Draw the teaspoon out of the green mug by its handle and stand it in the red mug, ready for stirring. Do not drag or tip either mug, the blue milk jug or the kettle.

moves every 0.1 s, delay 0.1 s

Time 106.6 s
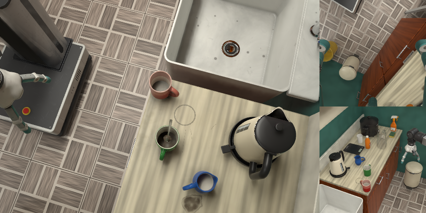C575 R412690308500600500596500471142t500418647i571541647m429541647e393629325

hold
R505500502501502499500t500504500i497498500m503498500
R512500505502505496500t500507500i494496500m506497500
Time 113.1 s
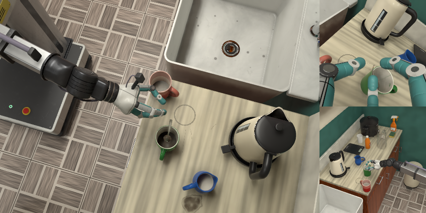C575 R503725309585549481479500402029t500477647i519511646m481511646e428694334

R500522500e499522500
R500518500e498522500
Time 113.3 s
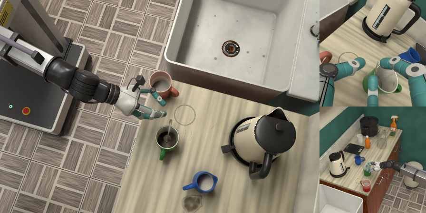C575 R503730309586548481479500402029t500477647i519511646m481511646e428699334

R500514500e498517500
R499509500e499510500
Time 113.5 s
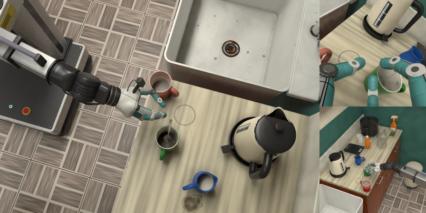C575 R503733309586547481479500402029t500477647i519511646m481511646e428703334

R499504500e499505500
hold
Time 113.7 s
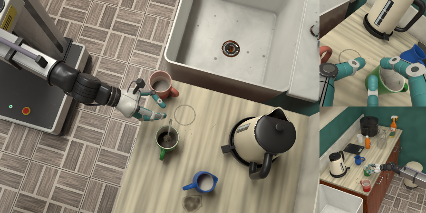C575 R503735309586547481479500402029t500477647i519511646m481511646e428706334

hold
R503501493495497502500
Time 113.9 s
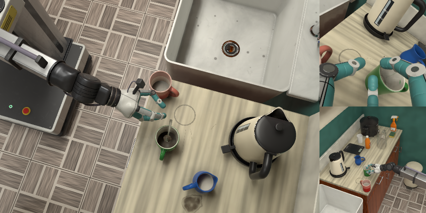C575 R503735309586547481479500402029t500477647i519511646m481511646e428706334

R506502485489494504500
R508503483487492504500
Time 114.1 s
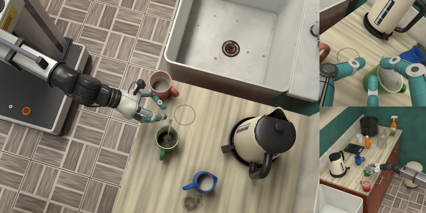C575 R504735307586548481482494402029t500477647i519511646m481511646e429706333

R507503486488492504500
R508503491488493504500
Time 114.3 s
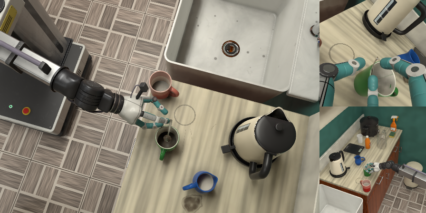C575 R506736303585549482488484402029t500477647i519511646m481511646e431706329

R509503496488493504500
R509503498489494504500
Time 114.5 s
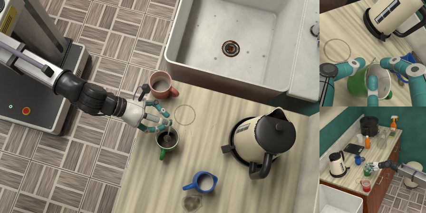C575 R507737302585550482494475403029t500478647i519511646m481511646e433706327

R507503498491495503500
R505502499494496502500
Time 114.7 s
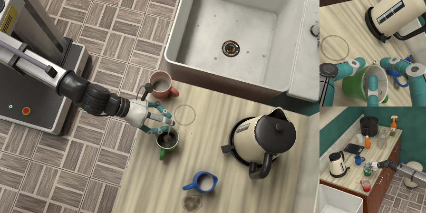C575 R509737301584551482499468405029t500478647i519511646m481511646e435706326

R503501500496497502500
R502501500
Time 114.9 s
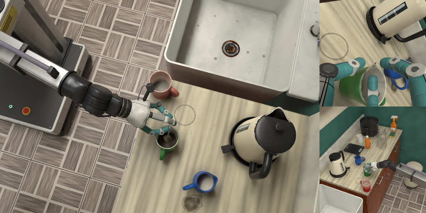C575 R510738301584552482503464407029t500477647i519511646m481511646e437706326

R501500500499500500500
hold
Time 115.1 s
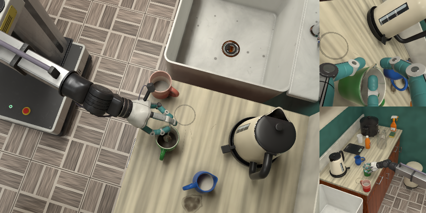C575 R511738301584552482503463407029t500477647i519511646m481511646e437706325

hold
R499500500t500502500i500499501m500500501
R498500501t500502499i499499499m501499499
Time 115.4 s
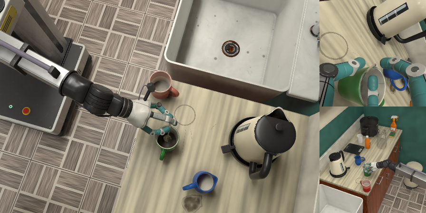C575 R511738301584552482503462407029t500478647i519511646m481511646e437706326

Rt500506497i493496497m507496497
R499500500t500503500i498499500m502499500
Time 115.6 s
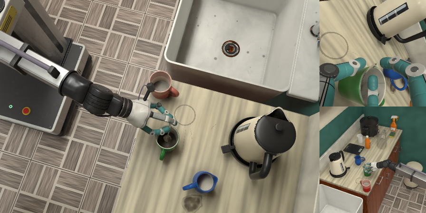C575 R510738301584552482503462407028t500479647i519511646m481511646e437706326

Rt500503501i498499501m502499501
Ri499499502m501499502
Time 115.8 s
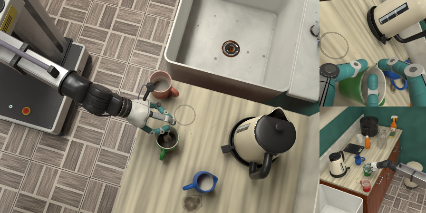C575 R510738301584552482503462407020t500482645i515509645m485509645e437706326

Rt500504501i497498501m503498501
Rt500505500i496498500m504498500
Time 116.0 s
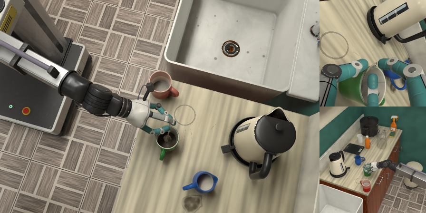C575 R510738301584552482503462407020t500483646i516509646m484509646e437706326

Rt500505500i495497500m505497500
Rt500505500i495497500m505497500
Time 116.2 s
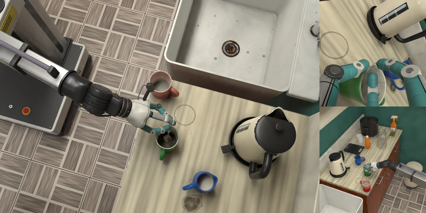C575 R510738301584552482503462407015t500486647i514508647m486508647e437706326

Rt500505500i495497500m505497500
Rt500503500i495497500m505497500
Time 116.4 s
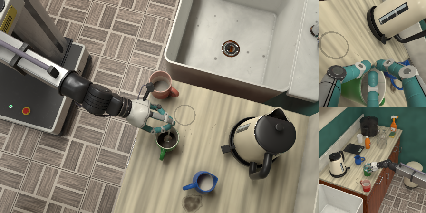C575 R510738301584552482503462407009t500489647i511506647m489506647e437706326

Rt500500499i494496499m501499499
Rt500504498i496497498m503498498
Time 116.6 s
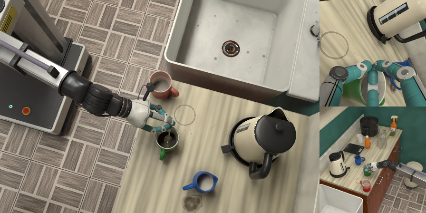C575 R510738301584552482503462407005t500490648i509506648m491505647e437706326

Rt500508496i492495494m508495495
Rt500513494i489493491m512492492
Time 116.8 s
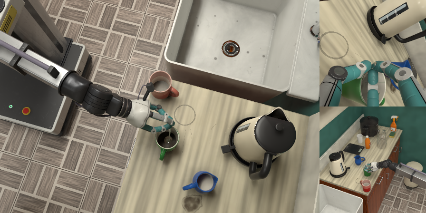C575 R510738301584552482503462407004t500489647i507505648m492505647e437706326

Rt500513494i488491491m513492492
hold
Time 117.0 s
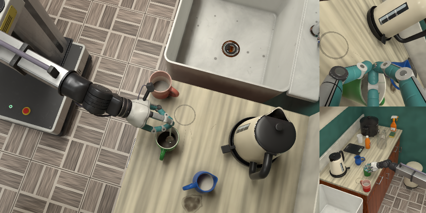C575 R510738301584552482503462407001t500491647i506505646m494504646e437706326

Rm512492492
hold
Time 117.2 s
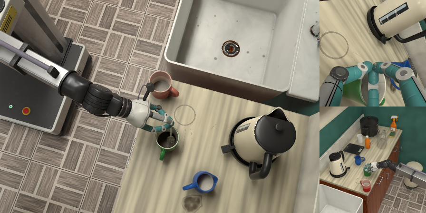C575 R510738301584552482503462407000t500491647i506505646m494505646e437706326

hold
R500498500
R500493500e500493500
R500485500e500485500
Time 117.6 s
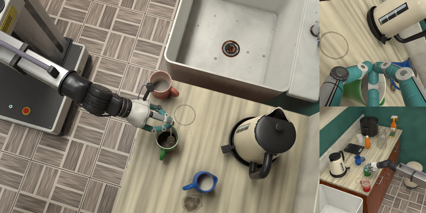C575 R510738301584551482503462407000t500491647i506505646m494505646e437706326

R500477500e499480500
R499472500e498478500
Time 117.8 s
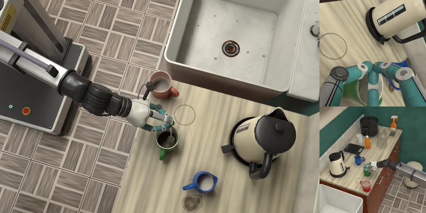C575 R510735301584552482503462407000t500491647i506505646m494505646e437703326

R499471500e497478500
R500473500e499478500
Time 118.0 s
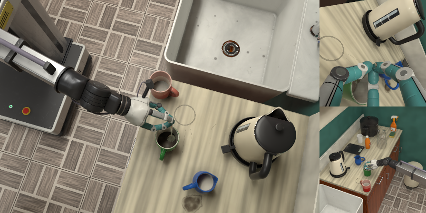C575 R510729301584551482503462408000t500491647i506505646m494505646e436698326

R500475500e500478500
R500476500e500478500
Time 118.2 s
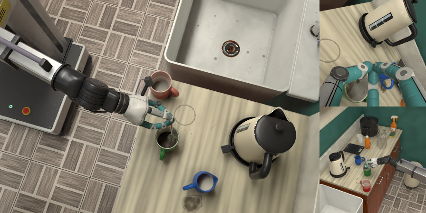C575 R510724301585550482502462408000t500491647i506505646m494505646e436693326

R500475501e500478500
R500477501t500512493i489491493e500478500
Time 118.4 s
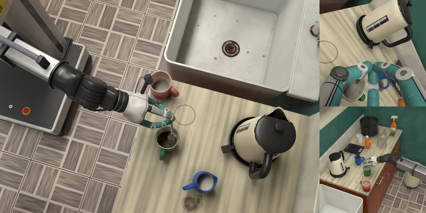C575 R510719301585550482503462408000t500491647i506505646m494505646e436688326

R500482500e502478499
R500489500e502487499
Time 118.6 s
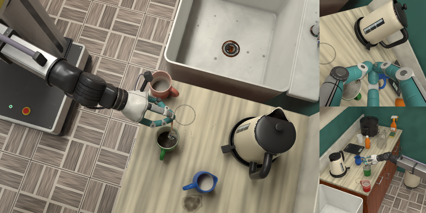C575 R510714301584551482503462408000t500491647i506505646m494505646e436683326

hold
hold
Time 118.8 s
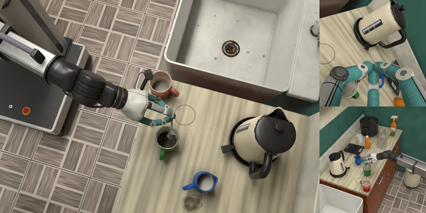C575 R510711301584552482503462407000t500492647i506505646m495505646e437679326

hold
hold
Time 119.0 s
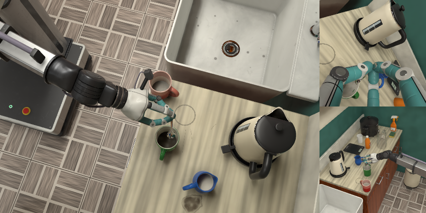C575 R510711301584552482503462407000t500492646i506505646m494505646e437680326

R498500510
R496500522
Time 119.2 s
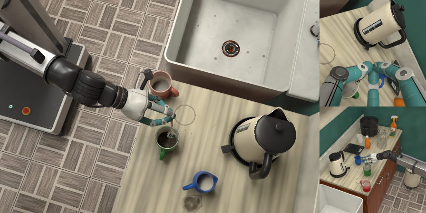C575 R510711302584552482503462407000t500492646i506505646m495505646e437680326

R494499536
R492500544500501500500
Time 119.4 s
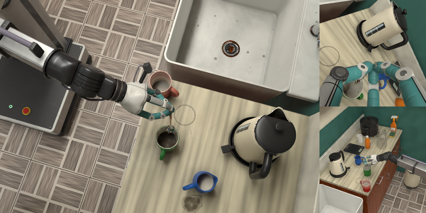C575 R509711308584552482503462407000t500492646i506505646m495505646e436680330

R491500549
R492500550
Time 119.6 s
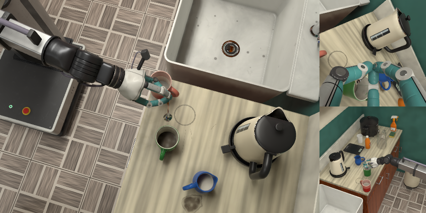C575 R507712318583552481502462407000t500492646i506505646m495505646e434680339

R492500549500501500500
R492500548
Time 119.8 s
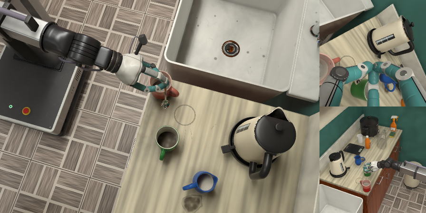C575 R506712329583552481502462407000t500492646i506505646m495505646e431680349

R493500542
R494500534
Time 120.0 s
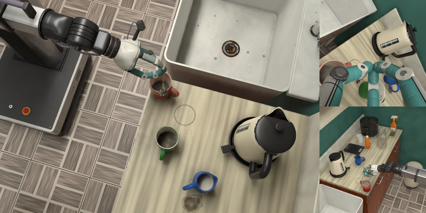C575 R504712340583552480501462407000t500492646i506505646m495505646e429680358

R496500526
R497499519
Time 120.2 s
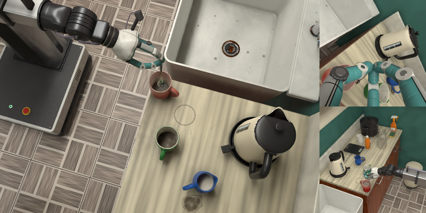C575 R503712346583552480501462407000t500492646i506505646m495505646e427680365

R498500510
R499500502
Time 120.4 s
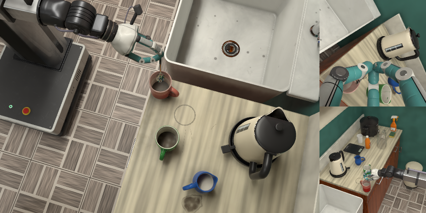C575 R502711350583552480501462407000t500492646i506505646m495505646e426680369

hold
hold
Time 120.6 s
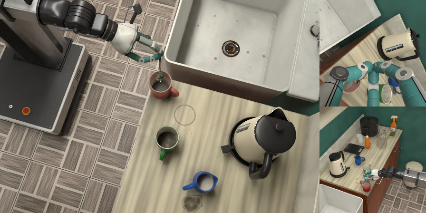C575 R502712350583552480501462407000t500492646i506505646m495505646e426680369

R500500500
R500504500500501500500e500504501
R500511500e500511501
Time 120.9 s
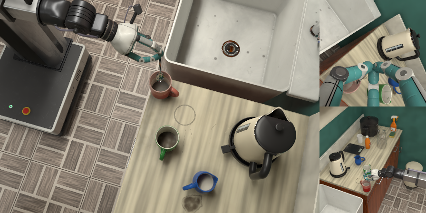C575 R502712350583552480501462407000t500492646i506505646m495505646e426680369

R500519500e500518500
R500525500e501522499
